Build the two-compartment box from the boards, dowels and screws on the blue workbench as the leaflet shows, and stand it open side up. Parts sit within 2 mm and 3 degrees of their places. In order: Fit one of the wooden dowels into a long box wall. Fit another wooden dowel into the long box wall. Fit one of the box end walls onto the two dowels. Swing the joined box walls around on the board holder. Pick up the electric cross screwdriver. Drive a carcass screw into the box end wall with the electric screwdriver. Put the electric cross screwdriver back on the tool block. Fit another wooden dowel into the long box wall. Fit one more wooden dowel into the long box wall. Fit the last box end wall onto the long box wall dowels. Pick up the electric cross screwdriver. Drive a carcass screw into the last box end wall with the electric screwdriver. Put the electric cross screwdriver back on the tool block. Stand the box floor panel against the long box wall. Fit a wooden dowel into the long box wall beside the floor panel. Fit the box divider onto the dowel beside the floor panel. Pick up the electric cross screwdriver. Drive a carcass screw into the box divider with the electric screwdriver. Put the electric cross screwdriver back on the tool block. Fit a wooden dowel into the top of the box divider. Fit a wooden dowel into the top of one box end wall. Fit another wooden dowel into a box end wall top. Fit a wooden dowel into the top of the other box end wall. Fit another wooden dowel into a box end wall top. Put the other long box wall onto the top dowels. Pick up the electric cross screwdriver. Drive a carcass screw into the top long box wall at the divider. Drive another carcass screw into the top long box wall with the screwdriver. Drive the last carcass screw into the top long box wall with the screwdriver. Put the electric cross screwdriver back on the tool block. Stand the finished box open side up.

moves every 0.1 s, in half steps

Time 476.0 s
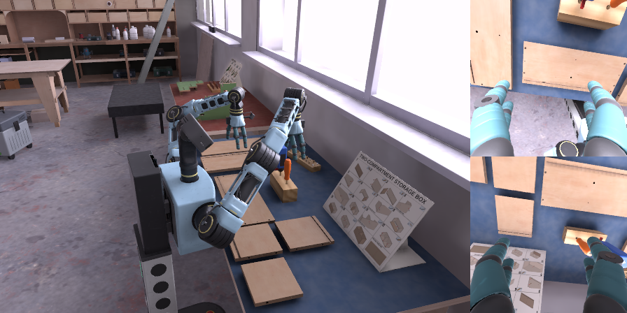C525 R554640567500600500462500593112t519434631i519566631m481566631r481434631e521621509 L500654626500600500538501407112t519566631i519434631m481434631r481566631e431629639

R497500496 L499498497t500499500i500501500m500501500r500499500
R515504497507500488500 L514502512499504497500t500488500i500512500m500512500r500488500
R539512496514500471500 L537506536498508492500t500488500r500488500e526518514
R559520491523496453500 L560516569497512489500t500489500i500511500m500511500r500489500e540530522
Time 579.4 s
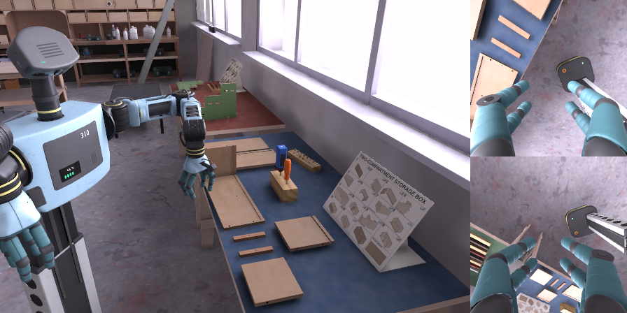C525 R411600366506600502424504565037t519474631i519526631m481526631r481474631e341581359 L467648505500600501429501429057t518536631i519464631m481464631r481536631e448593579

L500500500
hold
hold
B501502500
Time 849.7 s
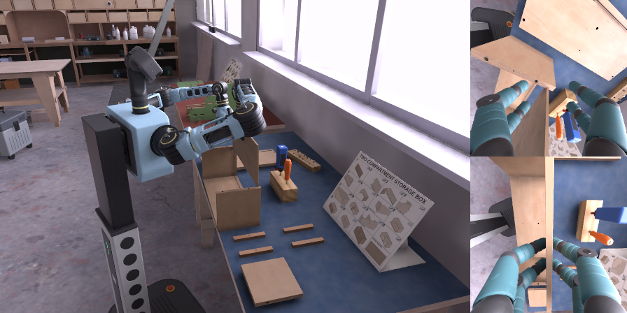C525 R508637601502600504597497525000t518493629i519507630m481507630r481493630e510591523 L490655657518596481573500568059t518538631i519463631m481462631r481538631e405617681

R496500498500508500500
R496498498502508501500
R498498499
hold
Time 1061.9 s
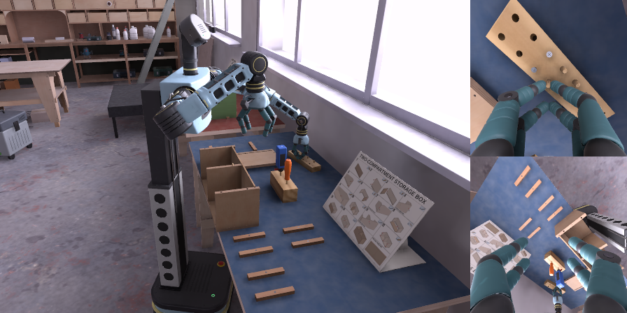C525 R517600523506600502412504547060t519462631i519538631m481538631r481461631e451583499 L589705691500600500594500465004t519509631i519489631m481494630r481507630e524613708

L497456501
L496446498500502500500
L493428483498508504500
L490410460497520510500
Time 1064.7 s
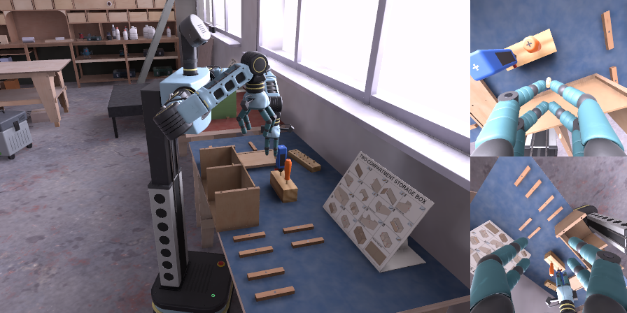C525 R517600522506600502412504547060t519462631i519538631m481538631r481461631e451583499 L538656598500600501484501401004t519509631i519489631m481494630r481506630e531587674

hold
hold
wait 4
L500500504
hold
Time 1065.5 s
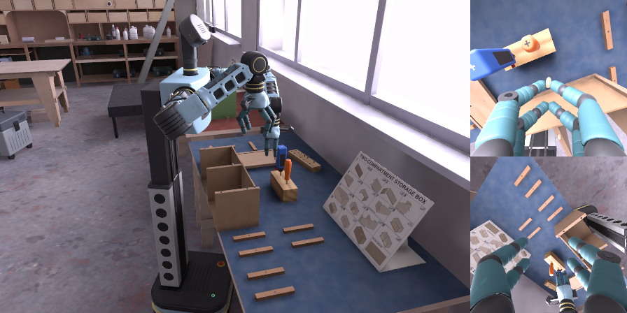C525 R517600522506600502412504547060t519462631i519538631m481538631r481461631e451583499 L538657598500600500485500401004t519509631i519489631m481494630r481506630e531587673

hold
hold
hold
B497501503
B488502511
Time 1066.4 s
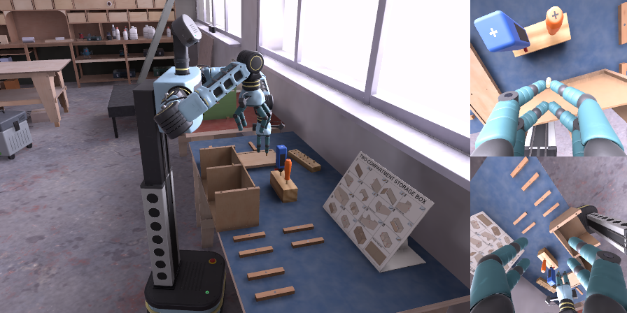C525 R513600534506600503408504538060t519462631i519538631m481538631r481461631e449583505 L527657611500600500494500400004t519509631i519489631m481494630r481506630e512587687

B438510556
B435510558
B436509558
B440509554
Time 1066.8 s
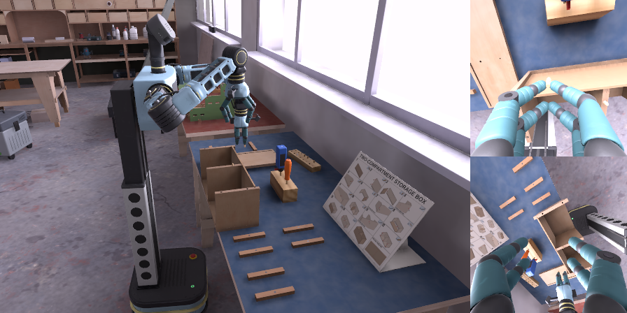C525 R500600555505600504403504523060t519462631i519538631m481538631r481461631e443583515 L502657634500600500510500401004t519509631i519489631m481494630r481506630e475588704

B447508548
B456507540
B468505530
B481504517
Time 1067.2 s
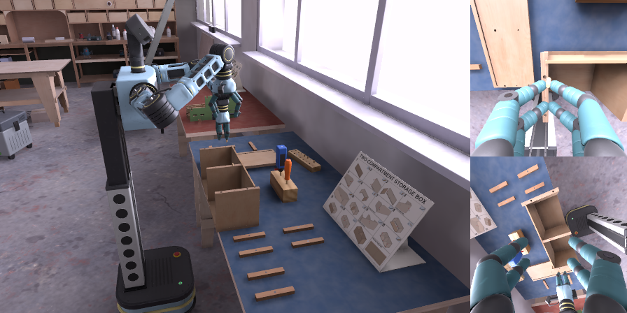C525 R489599568505600504401504511060t519462631i519538631m481538631r481461631e438583522 L481656646501600500522500402004t519509631i519489631m481494630r481506630e447588713

hold
hold
hold
hold
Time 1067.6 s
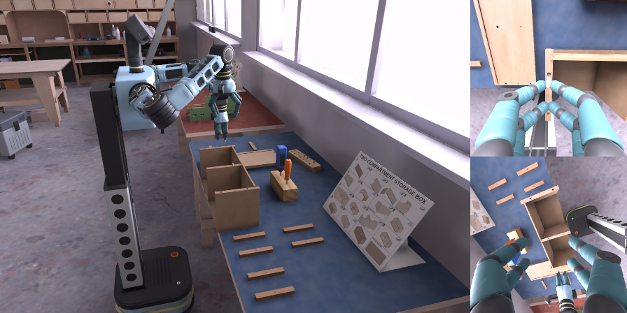C525 R490600569504600504401504510060t519462631i519538631m481538631r481461631e438583523 L481657647500600500523500403004t519509631i519489631m481494630r481506630e445588714

hold
hold
hold
hold
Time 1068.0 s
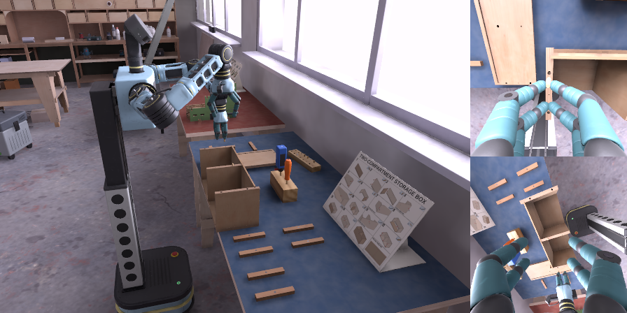C525 R489600569505600504401504510060t519462631i519538631m481538631r481461631e438583522 L480657647500600500523500403004t519509631i519489631m481494630r481506630e445587714

hold
L501512503
L499522502
L498528504
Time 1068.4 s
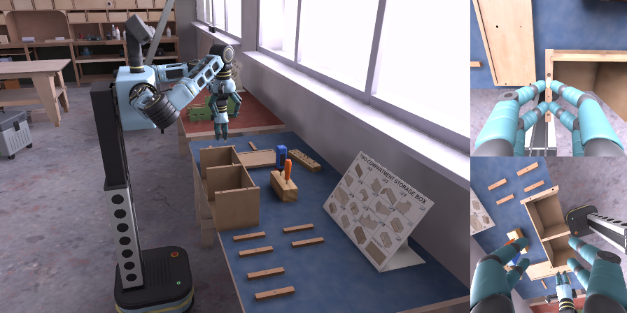C525 R490600569504600504401504510060t519462631i519538631m481538631r481461631e438583523 L481658647500600500523500403004t519509631i519489631m481494630r481506630e445588714

L499524502
L499516502
L499508502
hold
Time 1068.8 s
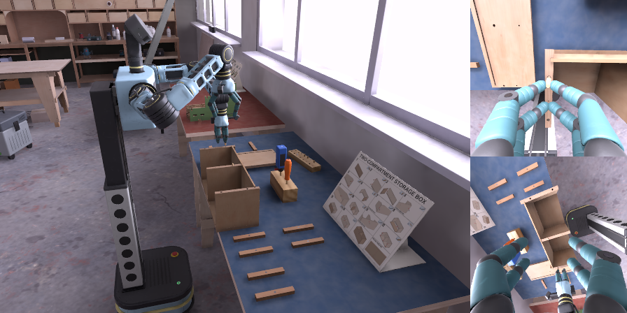C525 R489600569505600504401504510060t519462631i519538631m481538631r481461631e438583523 L481662647500600500523500403004t519509631i519489631m481494630r481506630e445590714

hold
hold
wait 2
L497504501t500495498i500510496m500506498r500494498
L497508501
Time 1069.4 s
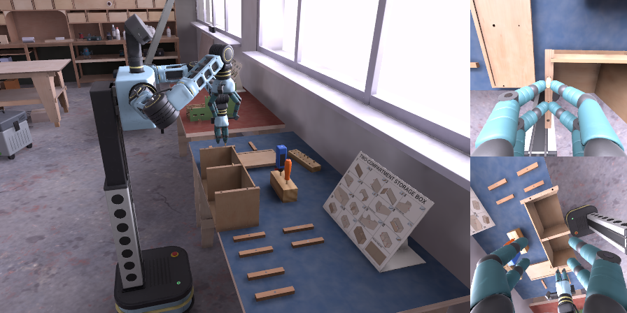C525 R489600569505600504401504510060t519462631i519538631m481538631r481461631e438583523 L481662647500600500523500403003t519509631i519490631m481494630r481506630e445590714

L497510501t500494498
L496510503m500506497r500494497
L496508503
L496508503
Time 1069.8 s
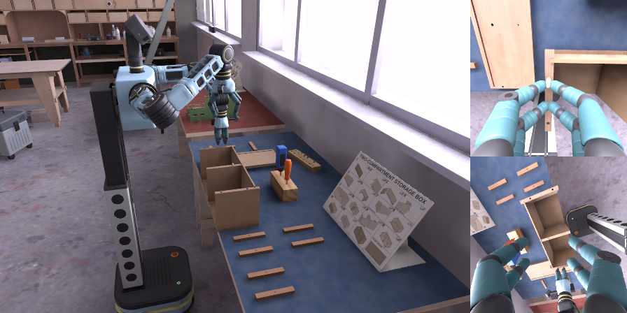C525 R489600569505600504401504510060t519462631i519538631m481538631r481461631e438583523 L481664647500600500523500403003t519509631i519490631m481494630r481506630e445591714

hold
hold
R496498503
hold
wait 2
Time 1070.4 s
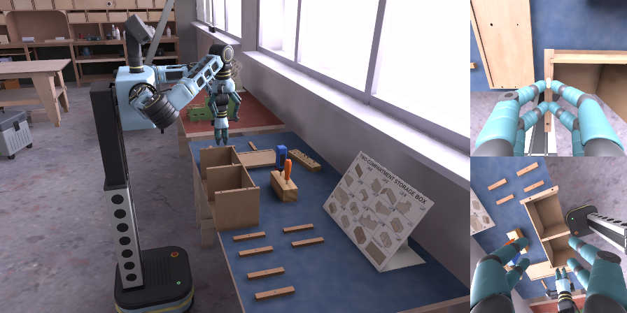C525 R489600569505600505401504510060t519462631i519538631m481538631r481461631e438583523 L481664647500600500523500403003t519509632i519490631m481494630r481506630e445591713

hold
Lt500497499i500505498m500503499r500497499
Lt500501500i500501500m500500501r500499500
Lt500502500i500498500m500498500r500502500
Lt500504500i500495500m500496500r500504500
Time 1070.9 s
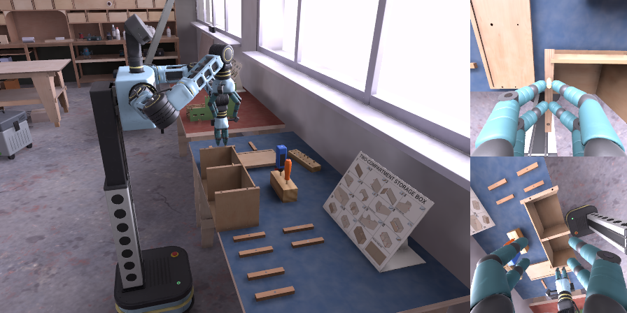C525 R489600569505600504401504510060t519462631i519538631m481538631r481461631e438583523 L481664647500600500523500403007t519512632i519489631m481492631r481508631e445591714

Lt500509500i500489500m500489500r500510500
Lt500514499i500488500m500486500r500514500
Lt500509499m500488500
hold
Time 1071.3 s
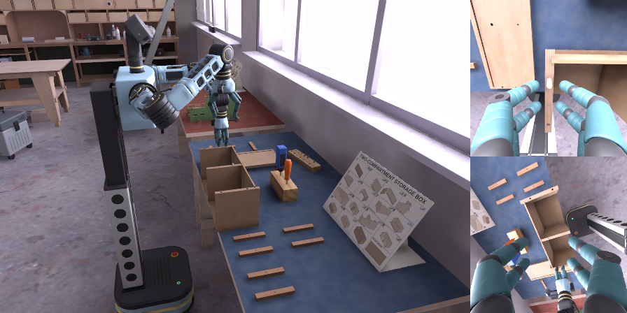C525 R489600569505600504401504510060t519462631i519538631m481538631r481461631e438583523 L481664647500600500523500403029t519523631i519478631m481480631r481519631e445591714

Li500499500
Lt500499500r500502500
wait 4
L502510501
L510532503499500502500
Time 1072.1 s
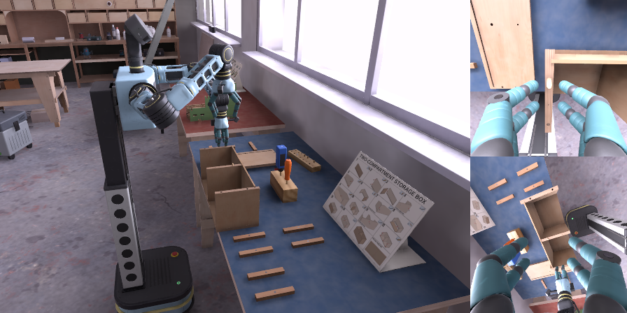C525 R489600569505600504401504510060t519462631i519538631m481538631r481461631e438583523 L481664647500600500523500403030t519523631i519477631m481477631r481523631e445591713

L513554505
L509570505
L504574502
L499576502
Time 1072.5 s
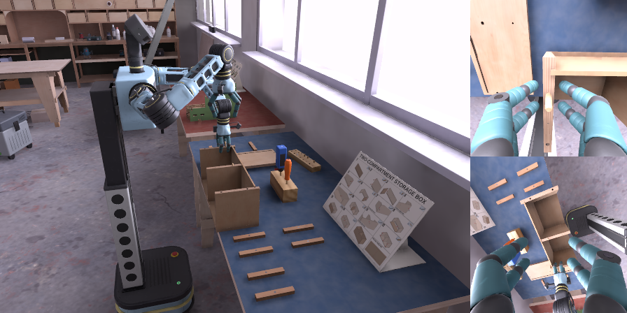C525 R489600569505600504401504510060t519462631i519538631m481538631r481461631e438583523 L483675648499600500523500403030t519523631i519477631m481477631r481523631e446597711

L497566501
L496552503
L496538503
L496530503
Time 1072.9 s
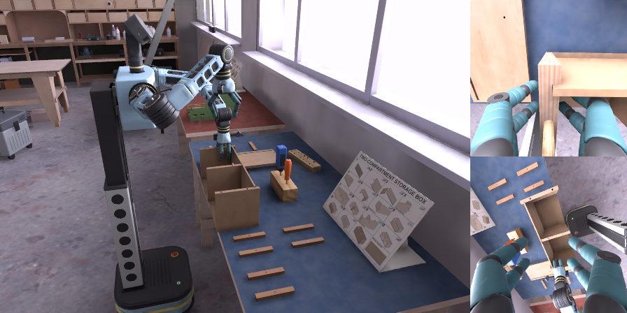C525 R489600569505600504401504510060t519462631i519538631m481538631r481461631e438583522 L483684648499600500523500403030t519523631i519477631m481477631r481523631e446602709

L497524501
L496526503
L496530503
L496534503
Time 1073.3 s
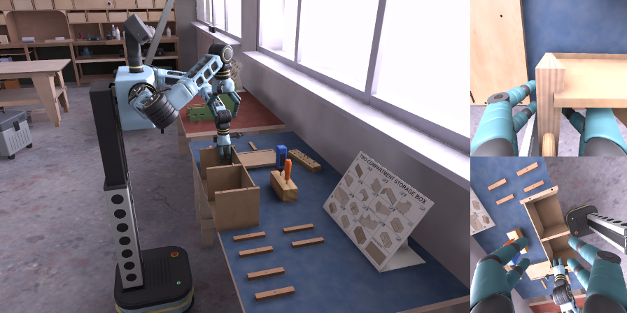C525 R489600569505600505401504510060t519462631i519538631m481538631r481461631e438583523 L483687648500600500523500403030t519523631i519477631m481477631r481523631e445604709

L496538503
L496542503
L496540503
hold
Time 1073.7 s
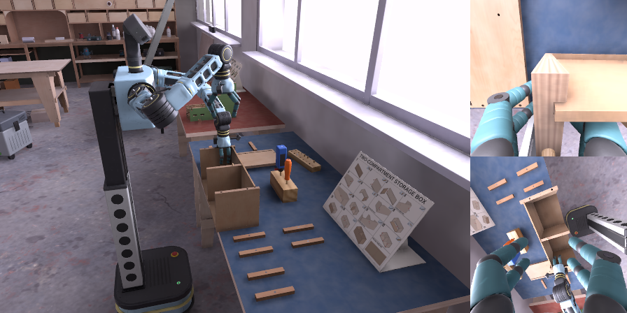C525 R488600569505600505401504510060t519462631i519538631m481538631r481461631e438583523 L483689647501600499523499403030t519523631i519477631m481477631r481523631e445605708

hold
hold
L495534504
L495536504
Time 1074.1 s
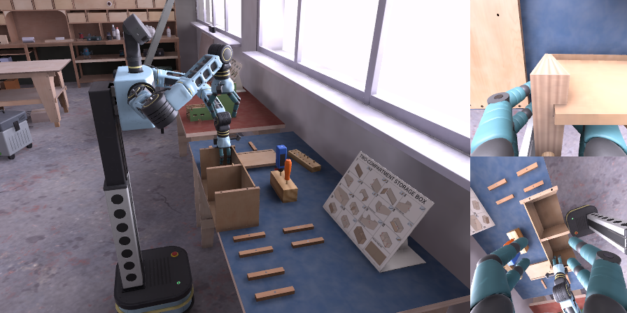C525 R488600569505600505401504510060t519462631i519538631m481538631r481461631e438583523 L483689647501600499523499403030t519523631i519477631m481477631r481523631e445605708

hold
hold
hold
L495498504
L495462504
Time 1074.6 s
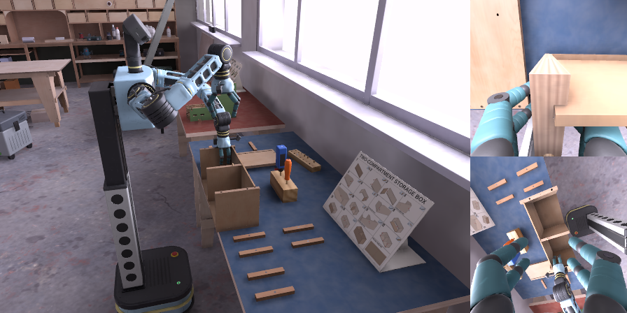C525 R488600569505600505401504510060t519462631i519538631m481538631r481461631e438583523 L483689647501600500523499403030t519523631i519477631m481477631r481523631e445605708

L496412503
L497364501
L494340503
L492344511500498500500t500495500i500506499m500504500r500496500
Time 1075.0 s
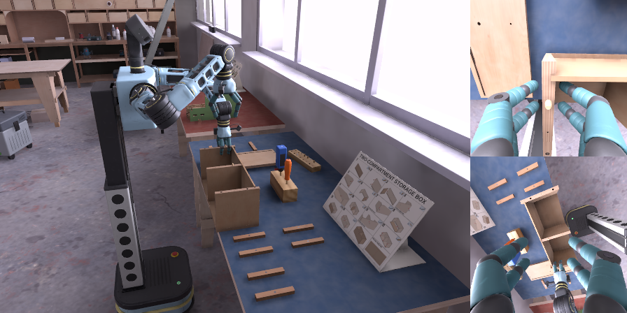C525 R490600569504600504401504510060t519462631i519538631m481538631r481461631e438583523 L484673648500600499523499403030t519523631i519477631m481477631r481523631e446596712

L489392549500484500500
L486450593502470501500t500495500i500505500m500504500
L483502632501458503500t500497500i500503500m500504500r500496500
L480528653501452503500t500499500i500501500m500501500r500499500e448494613
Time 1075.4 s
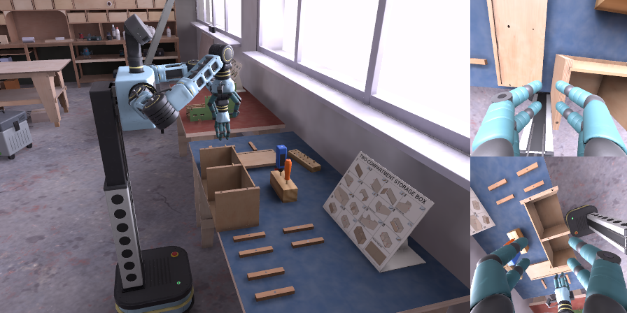C525 R489600569505600505401504510060t519462631i519538631m481538631r481461631e438583523 L482660656501600500532499405019t519518631i519482631m481481631r481519631e442589724

L476540660501450503500t500489496i500516494m500516494r500484495
L476542660501448503500t500499500i500501500m500502500r500498500
L476544658502448501500t500490496i500515494m500515494r500486494
L476546658502448501500t500505502i500493503m500494503r500505503
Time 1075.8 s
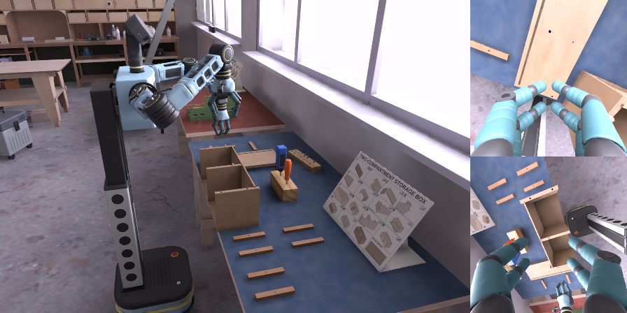C525 R489600569505600505401504510060t519462631i519538631m481538631r481461631e437583522 L480666682500600499558499418006t519512630i519490629m481489629r481511629e431590742

L477546659502448501500
L476546660502448501500i500491503r500508503
L476546660500448500500m500496501r500504501
L476546660500450500500
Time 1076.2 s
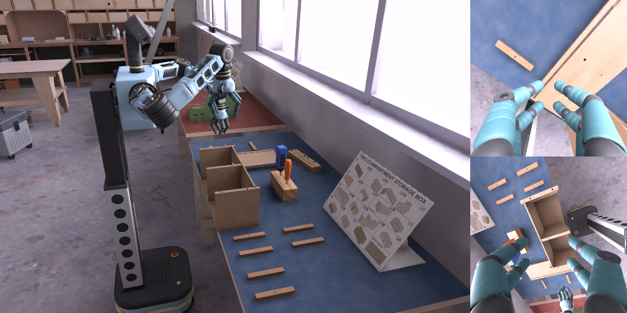C525 R489600569505600505401504510060t519462631i519538631m481538631r481461631e437583522 L477674707500600499579500439015t519516631i519485631m481485631r481515631e418593754

L477546659502450501500e430512541
L477546659502450501500e445512529
L478546657502448501500
L478546657502448501500
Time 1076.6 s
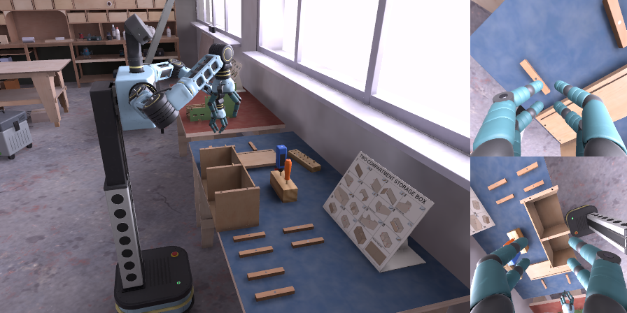C525 R489600569505600505401504510060t519462631i519538631m481538631r481461631e437583522 L473682737499600499594500467016t519516631i519484631m481484631r481516631e407596760

L478544657503448499500
L477544659503448499500
L477544659503450499500
L478544654503450499500
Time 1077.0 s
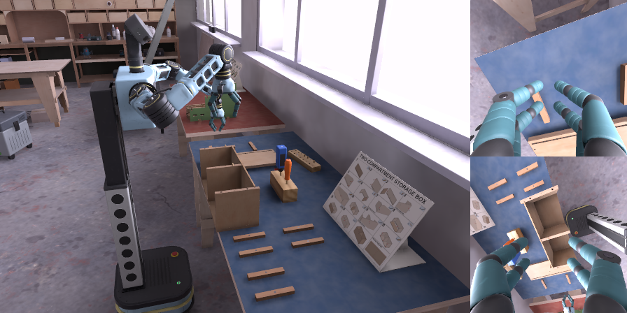C525 R489600569505600504401504510060t519462631i519538631m481538631r481461631e437583522 L470690762499600499600501496016t519516631i519484631m481484631r481516631e402599762

L481538640503454499500
L484534621503460499500
L489524592503470499500
L491518566503478499500
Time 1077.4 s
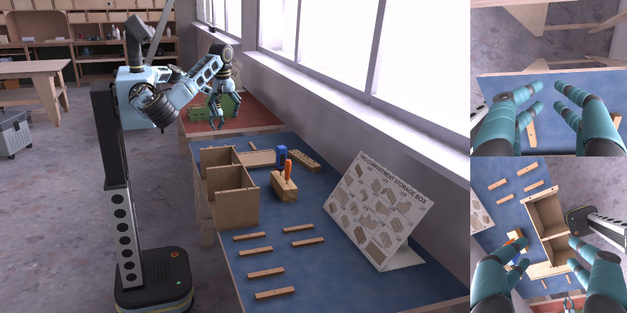C525 R489600570505600504401504510060t519462631i519538631m481538631r481461631e437583522 L467696784499600499598501520016t519516631i519484631m481484631r481516631e404604761

L495510538
hold
hold
hold
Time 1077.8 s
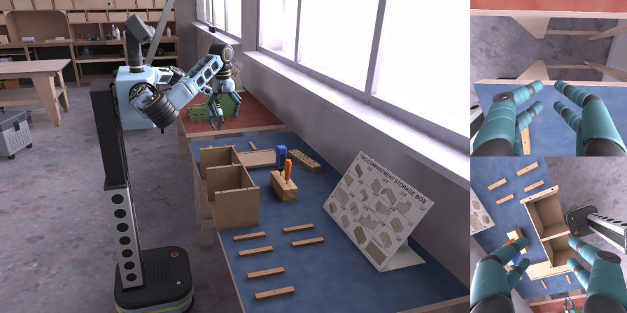C525 R489600570505600504401504510060t519462631i519538631m481538631r481461631e437583522 L467697789499600499597501525016t519516631i519484631m481484631r481516631e406606760

hold
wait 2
L500498496
hold
hold
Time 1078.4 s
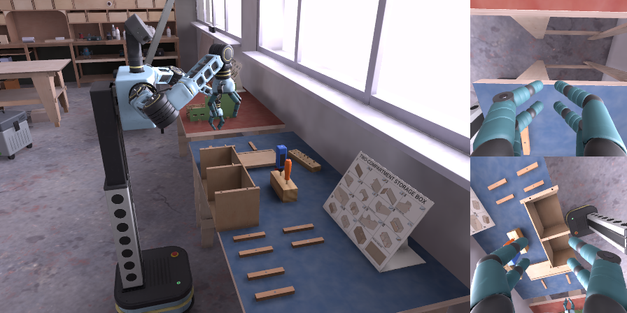C525 R489600570505600504401504510060t519462631i519538631m481538631r481461631e437583522 L467697788499600500597501525016t519516631i519484631m481484631r481516631e406606760

hold
hold
B502499498
B508497490
B516493479
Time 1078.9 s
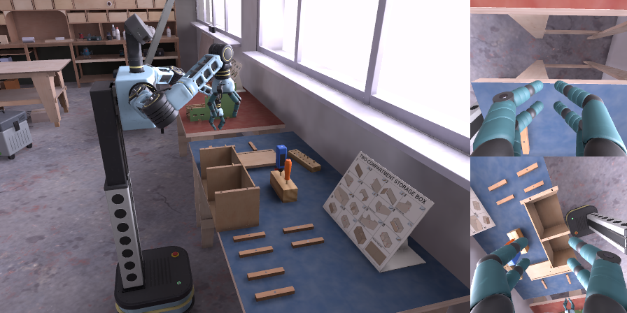C525 R489599568505600504401504511060t519462631i519538631m481538631r481461631e438583522 L469697787500600500597500524016t519516631i519484631m481484631r481516631e408606759

B525489468
B533485459
B539481450
B545478442
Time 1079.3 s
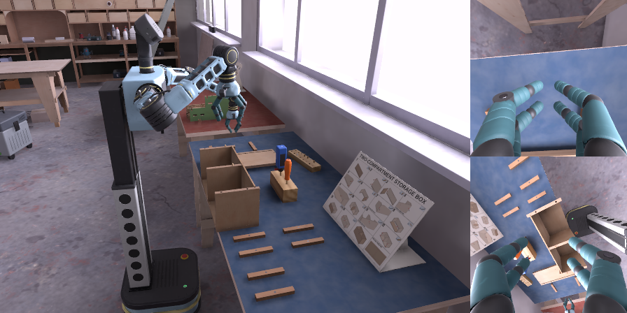C525 R494599556505600504402504520060t519462631i519538631m481538631r481461631e438583513 L495697776500600500599500515016t519516631i519484631m481484631r481516631e436606752

B549475437
B552474433
B554473430
B554473430
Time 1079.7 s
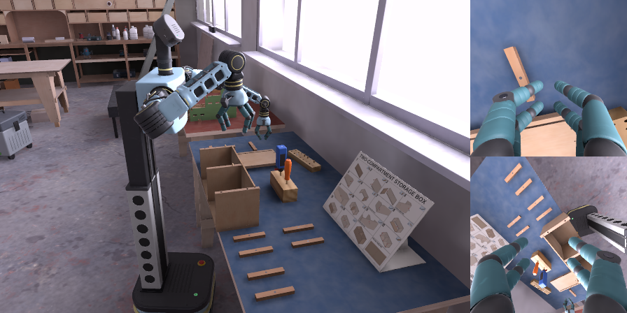C525 R500600526506600503409504540060t519462631i519538631m481538631r481461631e436583497 L547698741499600500600501494016t519516631i519484631m481484631r481516631e480606732

B553474432
B550475435
B546477440
B541480447
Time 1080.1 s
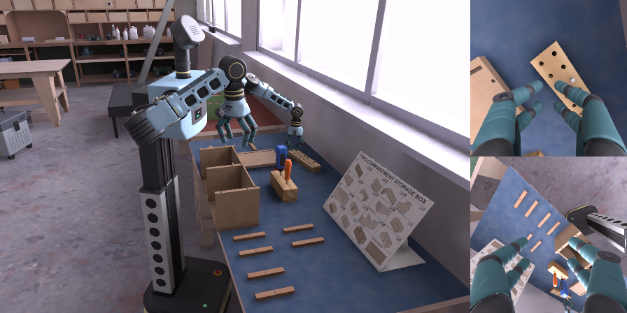C525 R500600498506600502418504557060t519462631i519538631m481538631r481461631e431583483 L587698700499600500597501475016t519516631i519484631m481484631r481516631e519606706

B535484455
B527487465
B519491476
B510495487
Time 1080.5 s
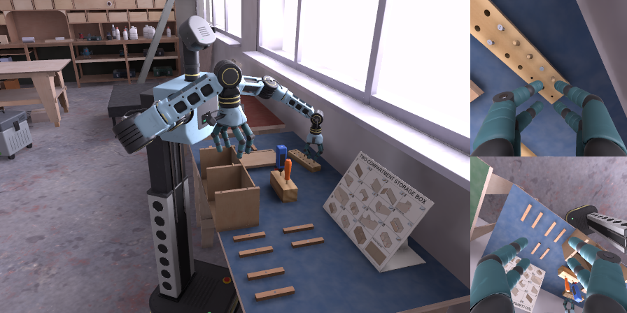C525 R498600484506600501424504565060t519462631i519538631m481538631r481461631e427583475 L604698676499600500594501465016t519516631i519484631m481484631r481516631e538606687

hold
hold
hold
hold
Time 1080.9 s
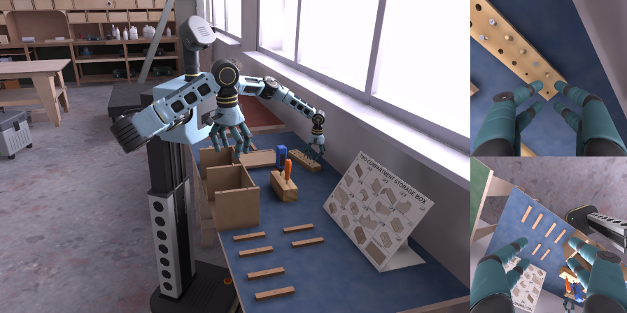C525 R496599483507600501425504566060t519462631i519538631m481538631r481461631e427583474 L606697673500600500593500464016t519516631i519484631m481484631r481516631e540606686

hold
hold
hold
hold
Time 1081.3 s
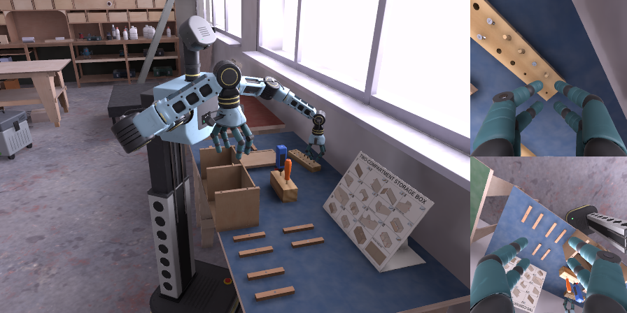C525 R497600482506600501425504566060t519462631i519538631m481538631r481461631e427583474 L606698673499600500593501464016t519516631i519484631m481484631r481516631e540606685

hold
hold
hold
hold
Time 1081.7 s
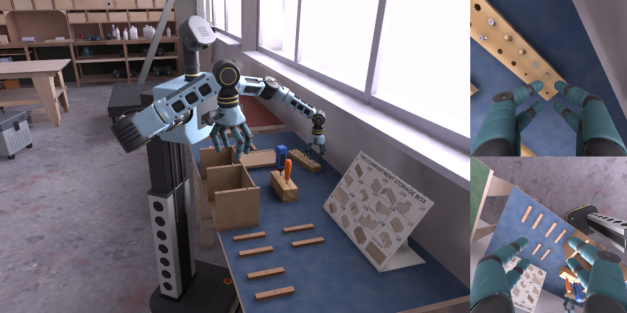C525 R497600482506600501425504566060t519462631i519538631m481538631r481461631e427583474 L606697673499600500593501464016t519516631i519484631m481484631r481516631e540606685

hold
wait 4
L497498501
hold
hold
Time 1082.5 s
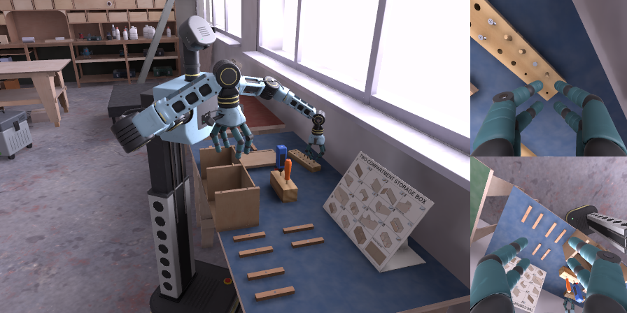C525 R497600482506600501425504566060t519462631i519538631m481538631r481461631e427583474 L606697673499600500593501464016t519516631i519484631m481484631r481516631e540606686

L496514507
L495528509499500497500
L495536509
L496532507
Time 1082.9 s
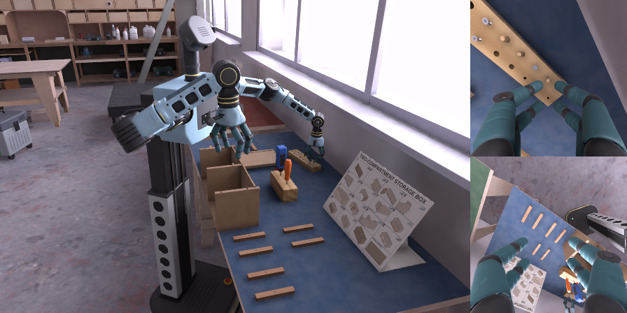C525 R497600482506600501425504566060t519462631i519538631m481538631r481461631e427583474 L606702674500600500593500464016t519516631i519484631m481484631r481516631e540608685

L495528504
L496524503
hold
hold
